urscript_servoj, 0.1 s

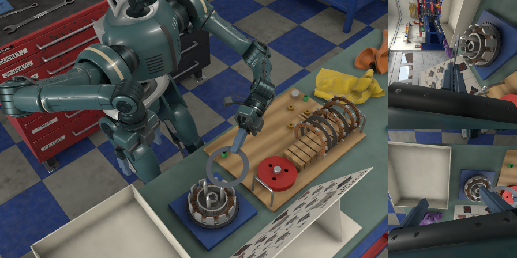R joints -7 118 26 105 -58 99 -155, 360 -389 1187, 0 0 -100, 0 100 0, 110. L joints 58 13 -57 89 85 -48 55, 494 -152 1056, 11 -92 -37, 7 38 -92, 1. Torso joints 414. Base. Camera 902 -828 2032, -43 51 -74, 81 59 -6
servoj([-0.1190, 2.0565, 0.4537, 1.8241, -1.0180, 1.7236, -2.7028]) # right
rq_move(0) # right
servoj([1.0164, 0.2185, -0.9990, 1.5465, 1.4803, -0.8307, 0.9523]) # left
rq_move(252) # left
set_torso([0.414])
set_base([0.000, 0.000, 0.0000])

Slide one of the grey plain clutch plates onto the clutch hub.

servoj([-0.1191, 2.0530, 0.4514, 1.8287, -1.0212, 1.7207, -2.7009]) # right
servoj([0.8979, 0.1292, -0.9901, 1.4591, 1.5589, -0.6987, 0.8056]) # left
rq_move(255) # left
set_torso([0.416])
set_base([0.000, 0.000, -0.0002])
